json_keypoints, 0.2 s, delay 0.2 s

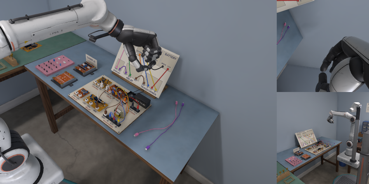R 576 -209 1271, -5 -69 -72, 100 -8 1, 0, tips 24 53 154, 27 79 157, 9 61 105, -14 57 93, -31 55 84. Base. Camera 25 -543 1719, 62 42 -66, 63 -77 11
{"arm": {"points": [582.1, -125.8, 1357.5, 565.9, -208.4, 1271.4, 585.8, -210.0, 1271.5], "thumb": [23.6, 53.1, 153.9], "index": [27.2, 79.0, 157.2], "middle": [8.5, 61.3, 104.8], "ring": [-13.8, 57.1, 93.4], "little": [-30.6, 55.3, 84.2]}, "base": [0.0, 0.0, 0.000]}

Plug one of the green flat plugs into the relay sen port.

{"arm": {"points": [582.6, -125.5, 1313.5, 566.4, -208.1, 1227.4, 586.4, -209.8, 1227.6], "thumb": [25.2, 62.1, 149.5], "index": [27.7, 70.2, 151.2], "middle": [8.7, 61.8, 103.2], "ring": [-13.8, 57.6, 91.1], "little": [-29.6, 55.9, 82.8]}, "base": [-0.1, 0.1, 0.000]}
